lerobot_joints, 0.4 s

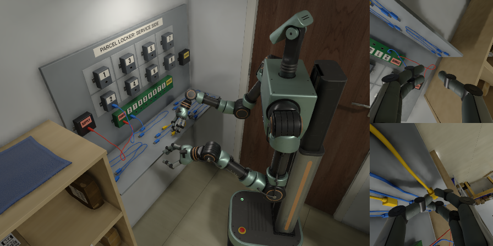R joints 19 4 91 43 -84 -123, 594 -118 854, 36 62 -70, -68 68 26, 0, tips 0 -7 142, 12 13 145, -12 -5 142. L joints -6 7 132 13 -60 -68, 553 214 978, 90 -17 -40, -1 91 -41, 26, tips 0 22 145, 12 -22 147, -12 -21 146. Torso joints 681. Base. Camera 281 1025 1849, 16 -76 -62, -98 -17 -5
{"right_j1.pos": 19.0, "right_j2.pos": 4.3, "right_j3.pos": 91.2, "right_j4.pos": 43.1, "right_j5.pos": -84.4, "right_j6.pos": -123.4, "right_grip.pos": 0, "right_thumb_x.pos": 0.0, "right_thumb_y.pos": -6.5, "right_thumb_z.pos": 142.0, "right_index_x.pos": 11.5, "right_index_y.pos": 12.5, "right_index_z.pos": 145.5, "right_middle_x.pos": -11.5, "right_middle_y.pos": -4.8, "right_middle_z.pos": 142.2, "left_j1.pos": -5.8, "left_j2.pos": 6.5, "left_j3.pos": 132.1, "left_j4.pos": 13.4, "left_j5.pos": -59.6, "left_j6.pos": -68.2, "left_grip.pos": 21, "left_thumb_x.pos": 0.0, "left_thumb_y.pos": 22.2, "left_thumb_z.pos": 145.1, "left_index_x.pos": 11.5, "left_index_y.pos": -21.7, "left_index_z.pos": 146.5, "left_middle_x.pos": -11.5, "left_middle_y.pos": -21.1, "left_middle_z.pos": 146.2, "t1.pos": 681.0, "forward.pos": 0.0, "left.pos": 0.0, "turn_left.pos": 0.0}

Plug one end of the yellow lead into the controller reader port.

{"right_j1.pos": 18.5, "right_j2.pos": 4.3, "right_j3.pos": 89.6, "right_j4.pos": 43.2, "right_j5.pos": -82.9, "right_j6.pos": -124.8, "right_grip.pos": 0, "right_thumb_x.pos": 0.0, "right_thumb_y.pos": 11.5, "right_thumb_z.pos": 132.0, "right_index_x.pos": 11.5, "right_index_y.pos": -11.5, "right_index_z.pos": 132.5, "right_middle_x.pos": -11.5, "right_middle_y.pos": -17.8, "right_middle_z.pos": 134.2, "left_j1.pos": -5.8, "left_j2.pos": 6.5, "left_j3.pos": 132.1, "left_j4.pos": 13.4, "left_j5.pos": -59.6, "left_j6.pos": -68.2, "left_grip.pos": 21, "left_thumb_x.pos": 0.0, "left_thumb_y.pos": 22.3, "left_thumb_z.pos": 145.1, "left_index_x.pos": 11.5, "left_index_y.pos": -21.6, "left_index_z.pos": 146.3, "left_middle_x.pos": -11.5, "left_middle_y.pos": -21.4, "left_middle_z.pos": 146.3, "t1.pos": 681.0, "forward.pos": 0.2, "left.pos": -0.1, "turn_left.pos": 0.0}
